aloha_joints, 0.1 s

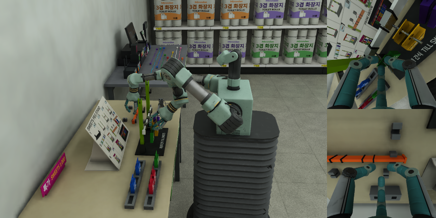R joints 94 28 -107 40 130 -91 -26, 682 -347 74, 11 0 -99, 45 89 5, 32, tips 0 -24 147, 20 12 147, -21 12 146. L joints 132 -8 -130 127 -134 73 5, 467 -5 154, 68 6 -73, -28 -90 -34, 16, tips 0 16 147, 14 -8 147, -14 -8 146. Torso joints 263. Base. Camera 118 1583 1052, 16 -89 -44, -99 -16 -3
[2.310, -0.135, -2.272, 2.211, -2.344, 1.267, 0.083, 0.11, 0.000, 0.016, 0.147, 0.014, -0.008, 0.147, -0.014, -0.008, 0.146, 1.636, 0.497, -1.871, 0.698, 2.268, -1.593, -0.454, 0.22, 0.000, -0.024, 0.147, 0.020, 0.012, 0.147, -0.021, 0.012, 0.146, 0.263, 0.000, 0.000, 0.000]

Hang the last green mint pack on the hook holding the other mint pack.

[2.308, -0.131, -2.276, 2.203, -2.344, 1.262, 0.076, 0.11, 0.000, 0.016, 0.147, 0.014, -0.008, 0.147, -0.014, -0.008, 0.146, 1.637, 0.498, -1.871, 0.699, 2.268, -1.593, -0.453, 0.23, 0.000, -0.024, 0.147, 0.021, 0.012, 0.147, -0.021, 0.012, 0.147, 0.263, 0.000, 0.000, 0.000]
